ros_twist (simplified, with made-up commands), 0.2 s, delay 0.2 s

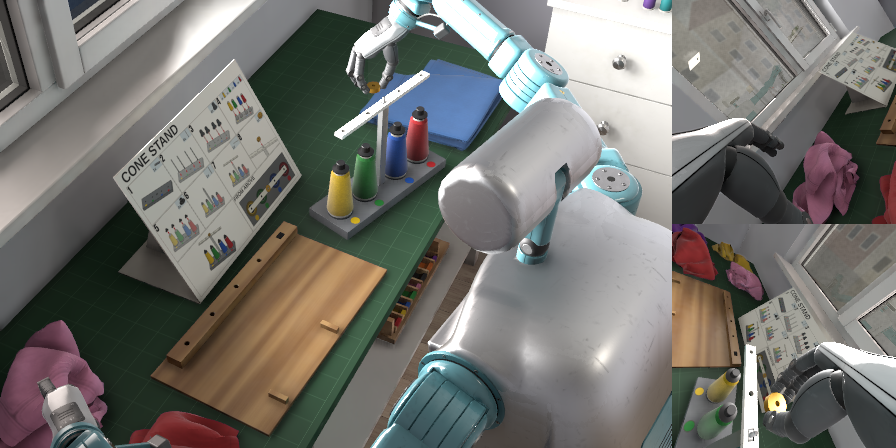R 632 -420 1020, 0 1 -100, 65 76 1, 20, tips 15 28 124, 24 63 125, 6 62 125. L 515 459 996, 34 -14 -93, -88 31 -36, 96, tips 15 12 123, 21 -106 124, 4 -106 125. Base. Camera -173 812 2034, 43 -59 -69, -81 -59 0

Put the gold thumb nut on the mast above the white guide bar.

right_twist: {linear: {x: 0.004, y: -0.007, z: -0.055}, angular: {x: 0.00, y: 0.00, z: 0.00}}
right_gripper: {position: 0.005}
right_thumb: {thumb_x: 0.000, thumb_y: 0.000, thumb_z: 0.000}
right_index: {index_x: 0.000, index_y: 0.000, index_z: 0.000}
right_middle: {middle_x: 0.000, middle_y: 0.000, middle_z: 0.000}
left_twist: {linear: {x: 0.000, y: 0.000, z: 0.000}, angular: {x: 0.00, y: 0.00, z: 0.00}}
left_gripper: {position: 0.096}
left_thumb: {thumb_x: 0.000, thumb_y: 0.000, thumb_z: 0.000}
left_index: {index_x: 0.000, index_y: 0.000, index_z: 0.000}
left_middle: {middle_x: 0.000, middle_y: 0.000, middle_z: 0.000}
cmd_vel: {linear: {x: 0.000, y: 0.000}, angular: {z: 0.00}}
